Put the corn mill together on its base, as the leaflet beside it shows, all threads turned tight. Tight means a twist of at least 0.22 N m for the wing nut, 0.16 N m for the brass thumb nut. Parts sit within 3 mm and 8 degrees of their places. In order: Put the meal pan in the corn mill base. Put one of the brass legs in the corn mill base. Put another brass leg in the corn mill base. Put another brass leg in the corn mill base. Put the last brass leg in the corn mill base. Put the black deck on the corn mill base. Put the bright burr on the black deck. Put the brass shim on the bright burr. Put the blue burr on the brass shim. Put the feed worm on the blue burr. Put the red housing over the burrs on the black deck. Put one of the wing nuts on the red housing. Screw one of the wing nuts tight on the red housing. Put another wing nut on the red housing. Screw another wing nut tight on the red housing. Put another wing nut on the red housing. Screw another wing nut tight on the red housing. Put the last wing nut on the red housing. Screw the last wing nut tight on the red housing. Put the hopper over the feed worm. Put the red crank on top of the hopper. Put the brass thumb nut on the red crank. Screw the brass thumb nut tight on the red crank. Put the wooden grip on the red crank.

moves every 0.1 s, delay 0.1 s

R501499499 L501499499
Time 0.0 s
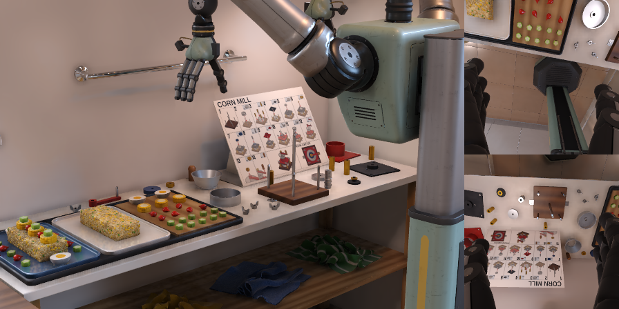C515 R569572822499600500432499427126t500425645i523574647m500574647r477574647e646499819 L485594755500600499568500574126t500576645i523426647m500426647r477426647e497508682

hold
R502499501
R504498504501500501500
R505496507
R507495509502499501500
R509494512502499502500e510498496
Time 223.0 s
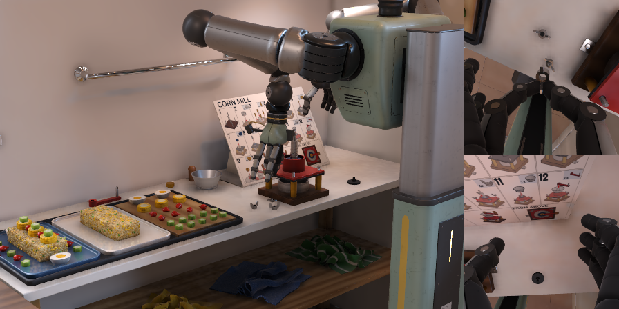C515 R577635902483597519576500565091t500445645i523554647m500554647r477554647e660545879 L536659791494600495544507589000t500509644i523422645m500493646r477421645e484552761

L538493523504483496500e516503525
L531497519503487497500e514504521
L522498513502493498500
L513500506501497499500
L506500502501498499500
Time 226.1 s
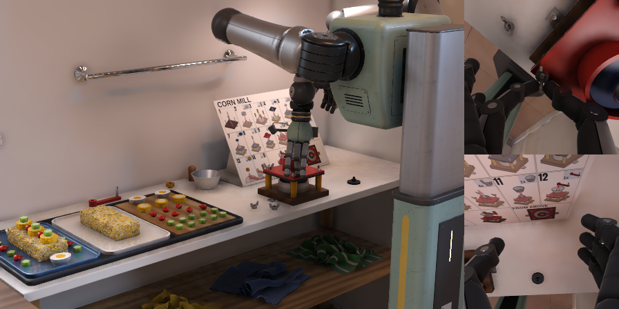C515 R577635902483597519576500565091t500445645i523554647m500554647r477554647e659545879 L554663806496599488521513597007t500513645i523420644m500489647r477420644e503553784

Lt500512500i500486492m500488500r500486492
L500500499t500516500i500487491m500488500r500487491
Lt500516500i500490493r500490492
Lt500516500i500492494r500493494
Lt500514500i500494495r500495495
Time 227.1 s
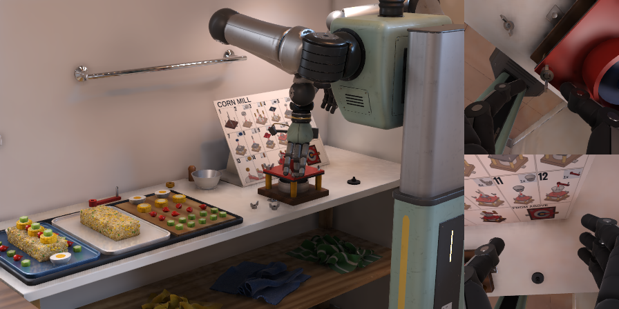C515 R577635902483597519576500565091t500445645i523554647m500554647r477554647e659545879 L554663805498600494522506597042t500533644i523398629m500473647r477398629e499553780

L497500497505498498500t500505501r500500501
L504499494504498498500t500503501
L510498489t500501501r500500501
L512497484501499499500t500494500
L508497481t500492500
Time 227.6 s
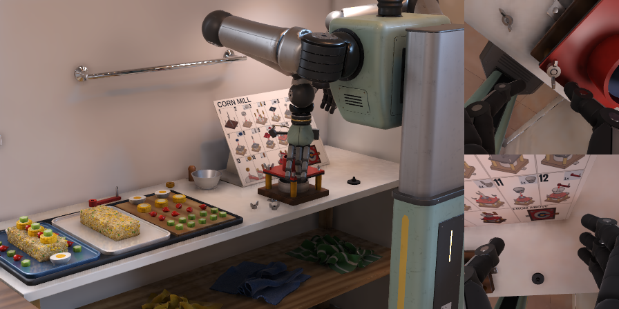C515 R577635902483597519576500565091t500445645i523554647m500554647r477554647e659545880 L556663801500600501521499598045t500536646i523397629m500473647r477398630e497554778

L499499479r500499499
L489502483r500498498
L482503491500498500500
L482502496500485500500
L485501500500470500500e490501488
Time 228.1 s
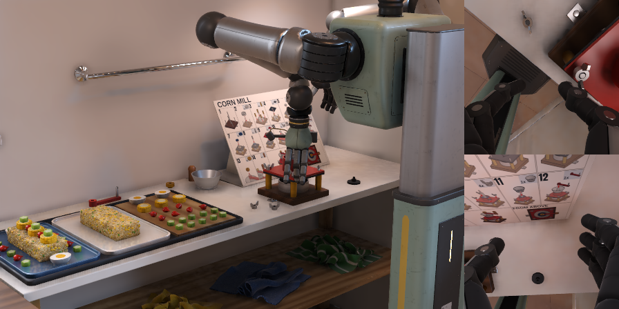C515 R577635902483597519576500565091t500445645i523554647m500554647r477554647e659545879 L552664794500600501517499599039t500530646i523397629m500473647r477399631e492554773

L491500509499464500500r500497497
L497499517499464500500
L507499522500464500500
L517500524501464500500t500501500
L526500519500464499500t500502500
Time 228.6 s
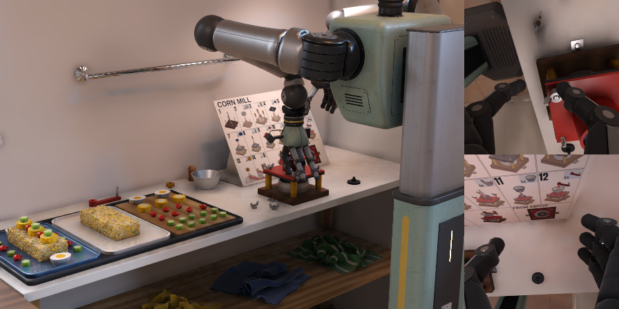C515 R577635902483597519576500565091t500445645i523554647m500554647r477554647e659545879 L551664803500600500445499583037t500528645i523397629m500473647r477399631e493558775

L531499511500464499500e520508522
L529499500500464500500
L522499489500467500500t500498499
L508499481500479499500
L493499478t500497499
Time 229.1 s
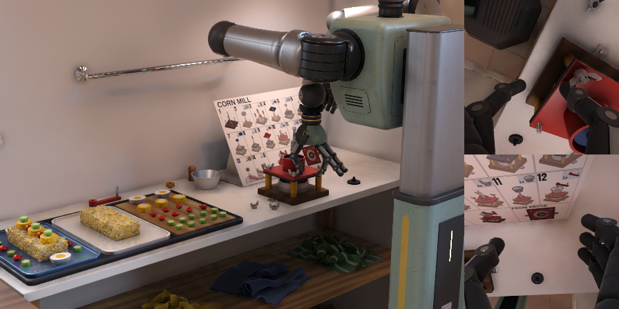C515 R577635902483597519576500565091t500445645i523554647m500554647r477554647e660546879 L563664804500600500408500540040t500531645i523397629m500473647r477399631e500561782

L482500483500499500500t500497499
L478500493
L479500505
L484500515t500502501
L495499521t500503501
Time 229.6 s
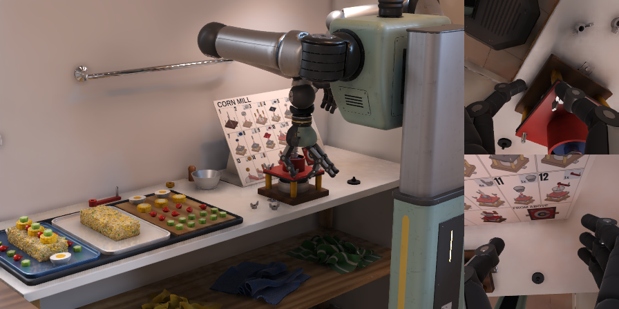C515 R577634902483597519576500565091t500445645i523554647m500554647r477554647e659545879 L554664801500600500407500537034t500525643i523397629m500473647r477399631e493562775

L506499523t500505502
L518500517t500503501
L524500506e516499517
L523499493e511498512
L516499482e505503505
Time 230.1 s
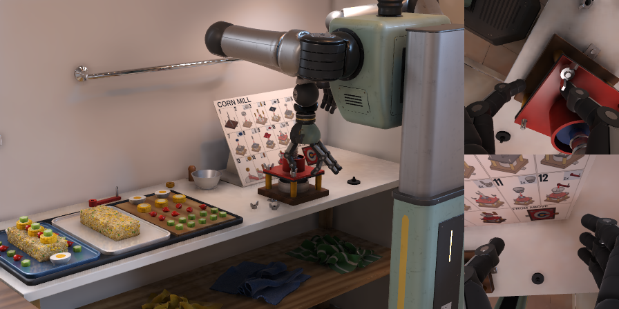C515 R577635902483597519576500565091t500445645i523554647m500554647r477554647e659545879 L560664808500600500407500537041t500532645i523397629m500473647r477399631e499561781

L505499476t500497500e497504497
L494499477t500496499e489501490
L484500483e485499485
L478500492
L479500504
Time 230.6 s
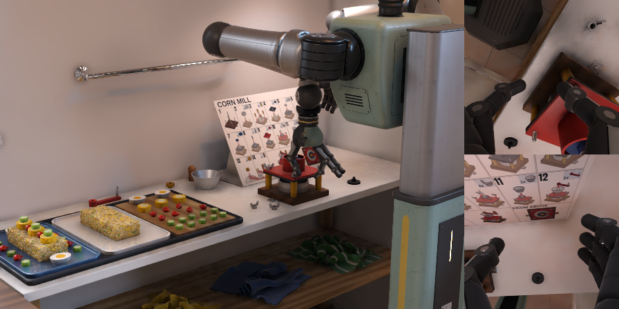C515 R577634902483597519576500565091t500445645i523554647m500554647r477554647e659545879 L559664799500600500407500538036t500527644i523397629m500473647r477399631e496562779

L483500514
L493500521t500503501
L505499523501500500500
L516499517t500503501
L523499508
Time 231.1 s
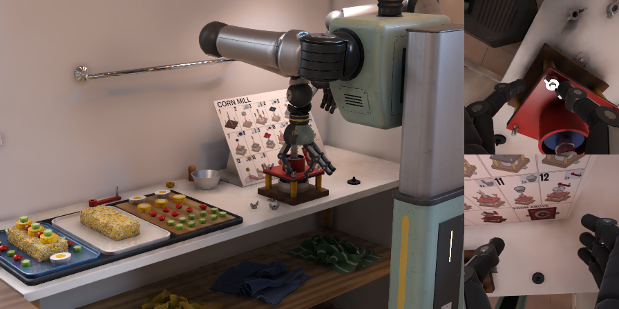C515 R576635902483597519576500565091t500445645i523554647m500554647r477554647e659545879 L554664807500600500407500537039t500530645i523397629m500473647r477399631e495561777

L523499496
L518499485
L508499477t500497500
L497500476
L486500483t500497499e486498486
